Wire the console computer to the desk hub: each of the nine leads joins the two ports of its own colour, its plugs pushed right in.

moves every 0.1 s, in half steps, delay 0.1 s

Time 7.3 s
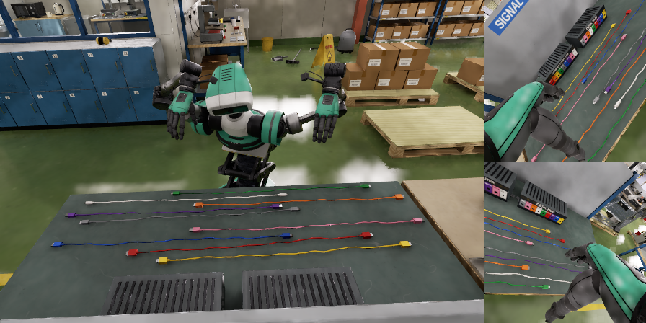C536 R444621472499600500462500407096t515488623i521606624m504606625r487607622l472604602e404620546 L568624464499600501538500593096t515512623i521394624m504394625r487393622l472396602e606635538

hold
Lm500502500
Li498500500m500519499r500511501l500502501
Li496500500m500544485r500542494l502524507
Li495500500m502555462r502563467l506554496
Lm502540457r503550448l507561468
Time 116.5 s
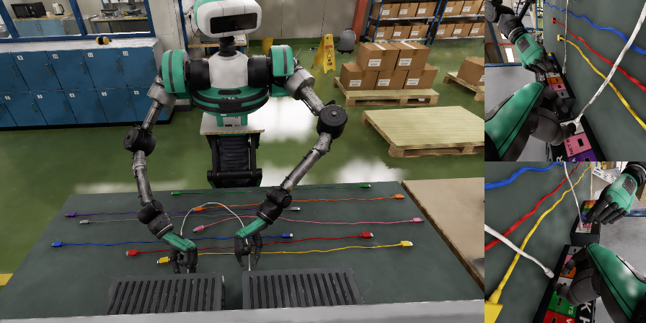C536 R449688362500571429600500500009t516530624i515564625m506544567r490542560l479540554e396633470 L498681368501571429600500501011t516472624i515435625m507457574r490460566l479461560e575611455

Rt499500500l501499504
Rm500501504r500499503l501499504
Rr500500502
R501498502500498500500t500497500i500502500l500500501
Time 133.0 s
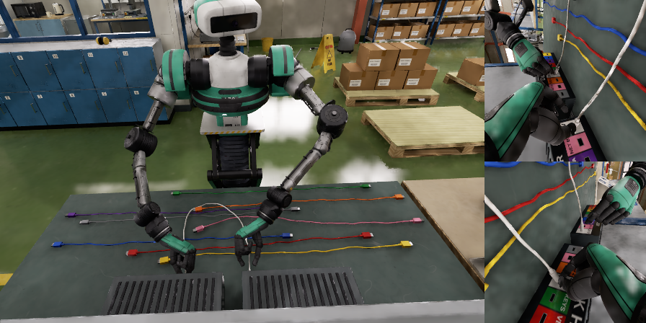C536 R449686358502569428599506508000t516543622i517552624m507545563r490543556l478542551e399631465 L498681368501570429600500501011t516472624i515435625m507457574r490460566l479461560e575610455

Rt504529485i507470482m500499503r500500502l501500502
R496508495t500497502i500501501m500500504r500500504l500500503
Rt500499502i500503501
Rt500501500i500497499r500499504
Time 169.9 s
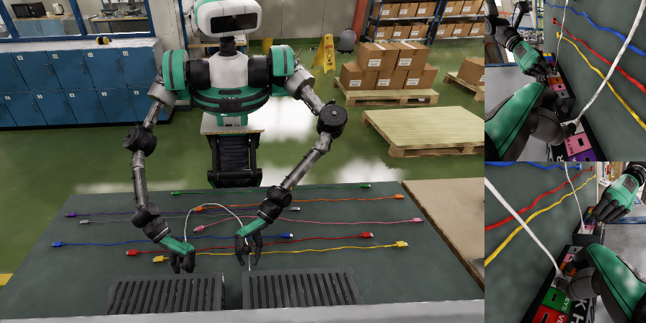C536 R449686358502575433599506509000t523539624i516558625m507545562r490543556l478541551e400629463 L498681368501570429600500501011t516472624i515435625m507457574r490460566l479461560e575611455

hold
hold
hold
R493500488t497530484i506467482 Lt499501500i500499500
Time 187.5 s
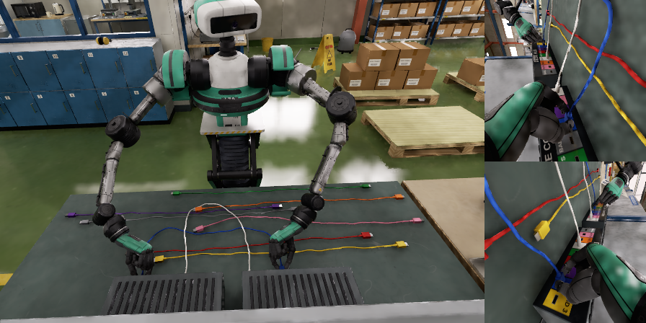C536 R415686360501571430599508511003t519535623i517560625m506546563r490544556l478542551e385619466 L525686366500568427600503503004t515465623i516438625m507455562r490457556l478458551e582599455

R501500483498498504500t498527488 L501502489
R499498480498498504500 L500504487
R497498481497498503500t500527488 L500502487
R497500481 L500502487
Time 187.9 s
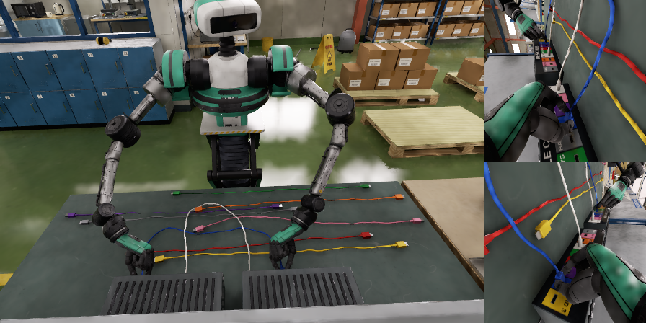C536 R415686360502571429598511513003t520535623i517560625m506546563r490544556l478542551e386619465 L525686364500568427600505505004t515465623i516438625m507455562r490457556l478458551e581601455

R496502483498500501500 L503502487
R497500481 L503502485t501487496i502514496
R500500482 L503502485t501484495i503517495
Lt501482494i503520493
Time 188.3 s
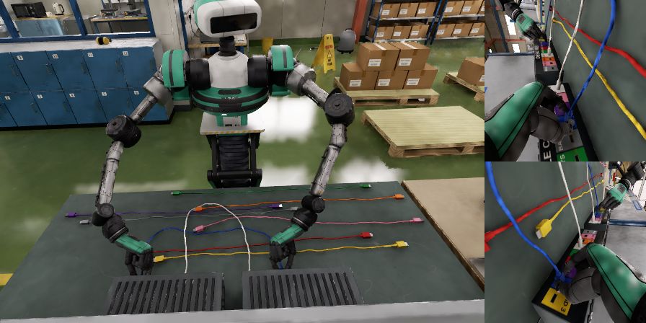C536 R415686359502571430598512514003t520535623i517560625m506546563r490544556l478542551e387619464 L525686364500568427600505504003t516465623i516438625m507455562r490457556l478458551e580600454

Lt501479492i504523491
L502502490t501476490i504526489
Lt501474488i503528487
Lt502474488
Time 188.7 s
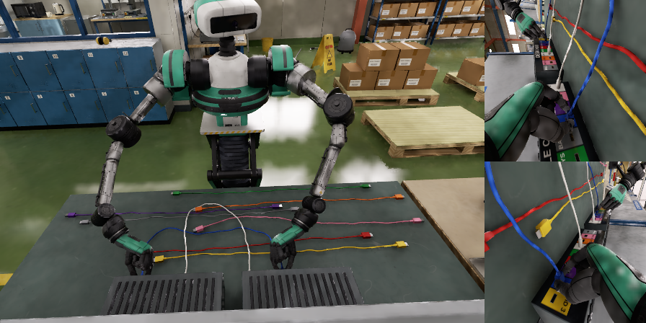C536 R415686359502571430598512514003t521535623i517560625m506546563r490544556l478542551e387619464 L525686363500568427600505505002t516464623i518439625m507455562r490457556l478458551e580600454

hold
Lt503474488
hold
hold
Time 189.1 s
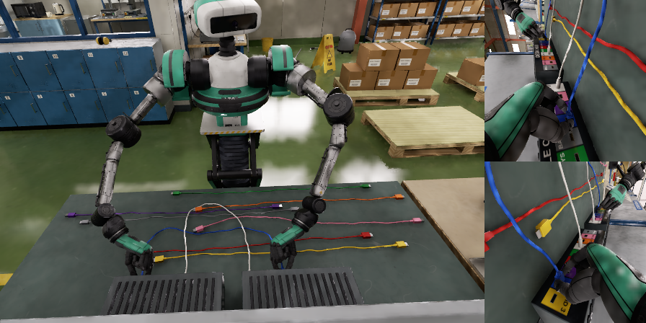C536 R415686359502571430598512514003t521535623i517560625m506546563r490544556l478542551e387619464 L525686363500568427600505505002t515464623i517439625m507455562r490457556l478458551e580600454

hold
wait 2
L499502496
R499500480 L497502500
R499500480498500501500 L498502507
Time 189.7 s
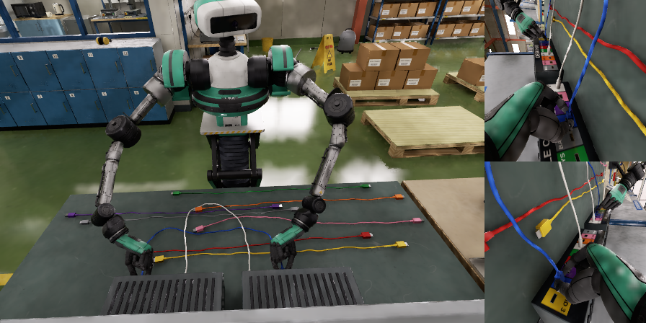C536 R415686359502571430598512514003t521535623i517560625m506546563r490544556l478542551e387619464 L525686363500568427600505505002t515464623i517439625m507455562r490457556l478458551e580600454

R498500478 L499504511t503477490i503525489
R498502486498500501500 L500502513t503485495i502517494
R498500488 L500500513t503490497i499512495
R500498487 L499500508i497513495
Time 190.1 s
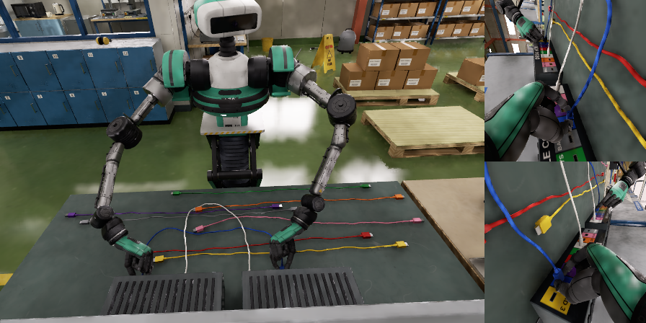C536 R415686358502571430598513515003t521535623i517560625m506546563r490544556l478542551e388619463 L525686366500568427600505505003t514465624i517438625m507455562r490457556l478458551e583601457

R500498487498502501500 Li500512496
hold
hold
R497500490 L500500497
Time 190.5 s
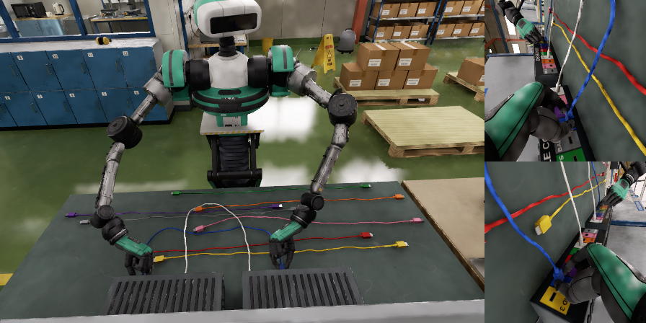C536 R415686358501571430598513515003t521535623i517560625m506546563r490544556l478542551e388618463 L525686367500568427600505505004t516465624i515438625m507455562r490457556l478458551e584601457

hold
hold
hold
R500498494499512490500t497524490i503475488 L499502496497502497500t501490497i502511497
R502496499499522480500t497522491i503477490 L500502494493506495500t501491497i502510497
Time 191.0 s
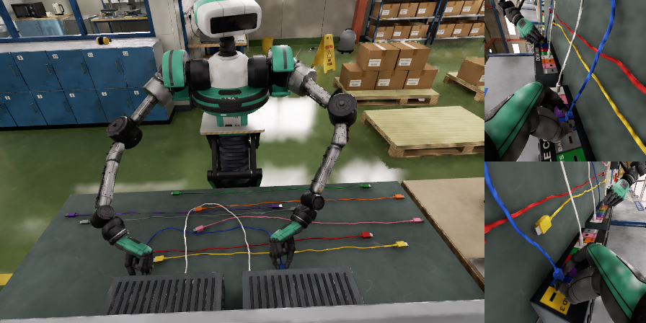C536 R415686358501571430598512514003t521535623i517560625m506546563r490544556l478542551e388619463 L525686367500568427600504505004t516465624i515438625m507455562r490457556l478458551e584601457

R502496499499516483500t497520492i502478491 L500502494493508495500i502509497
R500494497t498519493i503479492 L500500494493508495500t501492497i501508497
R500496497i504480492 L499500496494508492500
R502498496t499518493 L502502496495508494500t500492498
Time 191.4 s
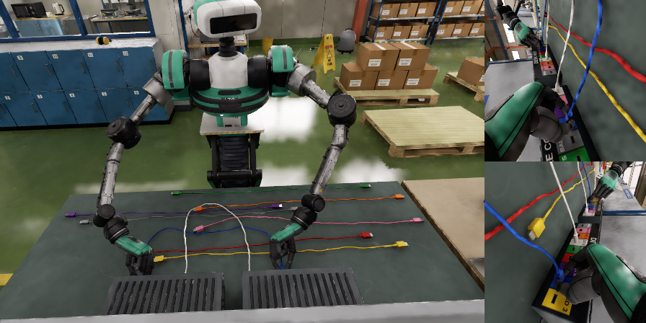C536 R416686358502571429600503505003t519535623i515561625m506546563r490544556l478542551e386620466 L525686365499564423600500499004t516466624i516438625m507455562r490457556l478458551e583602457

L500500494t500493498i501507498
R500500497 L501500492
R497500497t499517494i502481493 L499500490
R497498497 L499500490
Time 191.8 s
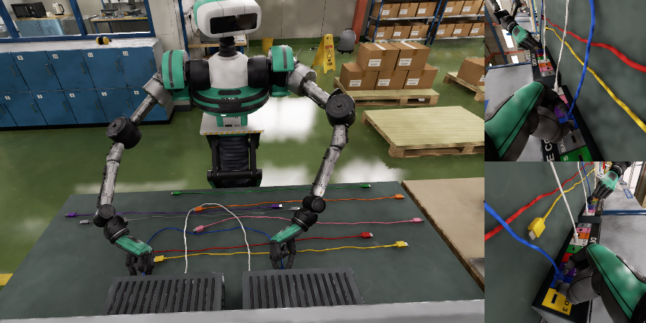C536 R416686358501571429600503505003t519535623i517561625m506546563r490544556l478542551e386620466 L525687364498563422600498496004t516466624i516438625m507455562r490457556l478458551e582601455

R500498497 L499500490
R500500497 L502500490
L504500489t500491498i501509498
L503500487t500489497i501511497
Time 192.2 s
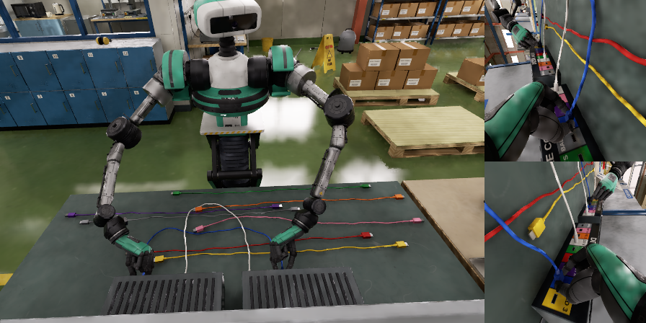C536 R416686358502570429600503505004t519534624i517561625m506546563r490544556l478542551e386621466 L525687363498563422600498496004t516466624i516438625m507455562r490457556l478458551e580601454

Lt501487496i502513496
L502498493t500486495i502515495
Lt500484494i503517494
Lt500483494i503518494
